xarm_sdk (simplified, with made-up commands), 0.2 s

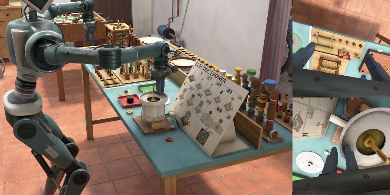R 527 -340 145, 0 0 -100, -81 -59 0, 17. L 360 294 253, 0 0 -100, 0 100 0, 110. Base. Camera -124 -1718 791, 35 84 -41, 92 -39 0
right.set_servo_cartesian([526.8, -340.0, 145.2, -179.8, 0.1, -53.9])
right.set_gripper_position(130)
left.set_servo_cartesian([359.7, 293.7, 253.3, -180.0, 0.1, -179.9])
left.set_gripper_position(850)
base.move(0.0, 0.0, 0.0)

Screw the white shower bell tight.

right.set_servo_cartesian([526.9, -339.8, 145.4, -179.8, 0.1, -53.7])
left.set_servo_cartesian([359.9, 293.4, 253.3, -180.0, 0.1, -179.9])
base.move(-0.1, 0.0, 0.0)
